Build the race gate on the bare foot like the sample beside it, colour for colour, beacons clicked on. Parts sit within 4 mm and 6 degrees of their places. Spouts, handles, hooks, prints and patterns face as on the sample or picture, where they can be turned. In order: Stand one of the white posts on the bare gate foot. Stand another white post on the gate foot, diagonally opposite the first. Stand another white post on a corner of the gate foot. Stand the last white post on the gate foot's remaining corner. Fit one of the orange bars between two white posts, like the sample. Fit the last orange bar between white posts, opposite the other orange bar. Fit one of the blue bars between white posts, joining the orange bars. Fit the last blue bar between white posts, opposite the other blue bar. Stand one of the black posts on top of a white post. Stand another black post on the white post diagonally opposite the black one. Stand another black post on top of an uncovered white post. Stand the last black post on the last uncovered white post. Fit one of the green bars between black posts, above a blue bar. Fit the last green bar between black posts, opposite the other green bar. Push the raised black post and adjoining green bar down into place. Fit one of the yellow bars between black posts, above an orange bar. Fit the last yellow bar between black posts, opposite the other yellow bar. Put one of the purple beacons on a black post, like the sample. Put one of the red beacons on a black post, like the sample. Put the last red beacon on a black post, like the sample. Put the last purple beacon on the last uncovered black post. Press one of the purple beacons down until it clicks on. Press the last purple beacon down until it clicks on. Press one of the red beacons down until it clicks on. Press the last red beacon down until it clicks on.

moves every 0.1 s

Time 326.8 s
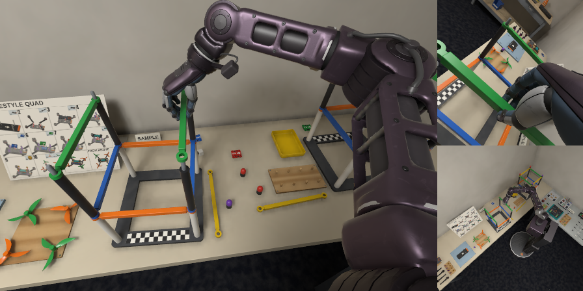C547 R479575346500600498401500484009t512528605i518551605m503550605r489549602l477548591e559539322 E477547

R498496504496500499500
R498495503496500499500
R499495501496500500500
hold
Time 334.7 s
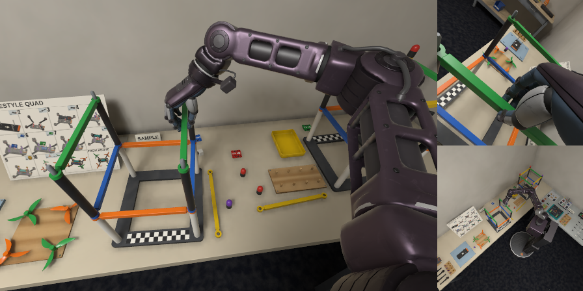C547 R478583345500600494401499484009t512528605i518551605m503550605r489549602l477548591e559544323 E477547

hold
hold
R500490498
R500480498
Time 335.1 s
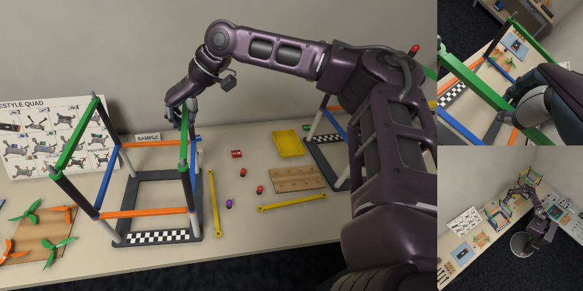C547 R479581345500600494401499484009t512528605i518551605m503550605r489549602l477548591e559544322 E477547

R499472499
R499471498
R499472498
R499476498
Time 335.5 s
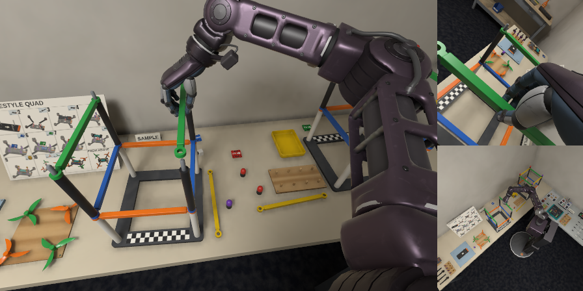C547 R479571345500600494401499484009t512528605i518551605m503550605r489549602l477548591e558539322 E477547

R499484499
hold
hold
hold
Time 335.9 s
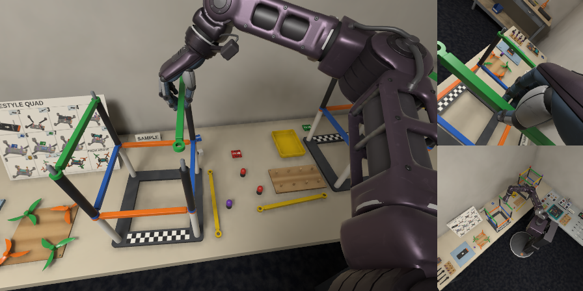C547 R479568345500600494401499484009t512528605i518551605m503550605r489549602l477548591e557538322 E477547

R499507499
R499515499501499499500
R499519499e502505500
R499516499501499500500
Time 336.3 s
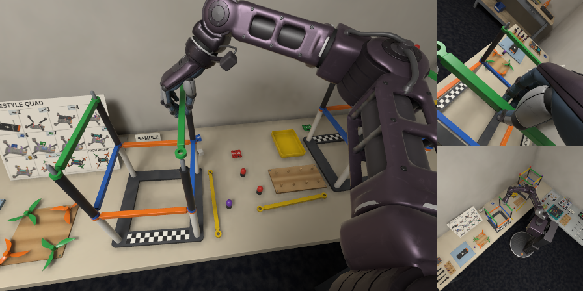C547 R478573346501600495401500483009t512528605i518551605m503550605r489549602l477548591e557539322 E477547

R499509499
hold
hold
hold
R499498499499500500500
